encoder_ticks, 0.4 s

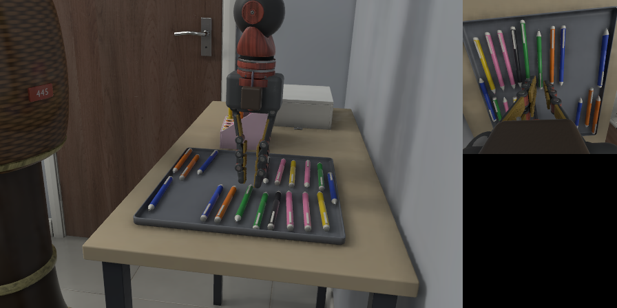R joints -4 52 22 82 -1 24 84, 643 40 46, -1 -1 -100, -98 -20 1, 17. Torso joints 420. Base. Camera 893 -656 347, -36 87 -34, 92 39 2
2003,2644,2298,2977,2032,2322,3000,17,420,0,0,2048

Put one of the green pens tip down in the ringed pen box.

2001,2669,2303,2960,2034,2307,3000,17,420,0,0,2048
